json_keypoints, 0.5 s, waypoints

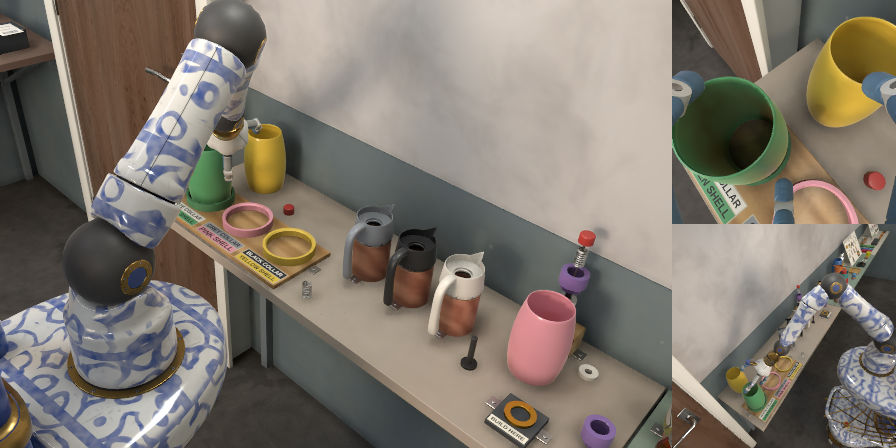R 594 339 153, 52 53 -67, 36 -85 -38, 126, tips 0 -71 146, 61 35 146, -61 35 147. Base. Camera -305 -615 853, 67 48 -57, 61 -79 5
{"arm": {"points": [531.8, 275.7, 233.8, 567.9, 400.7, 181.3, 620.9, 277.3, 125.4], "thumb": [0.0, -71.4, 146.3], "index": [60.8, 35.2, 146.3], "middle": [-61.2, 35.3, 146.8]}, "base": [0.0, 0.0, 0.000]}

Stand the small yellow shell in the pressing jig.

{"arm": {"points": [608.3, 254.9, 218.7, 656.9, 375.3, 165.6, 697.2, 246.8, 110.4], "thumb": [0.0, -71.4, 146.4], "index": [61.1, 35.3, 146.2], "middle": [-61.9, 35.3, 146.7]}}
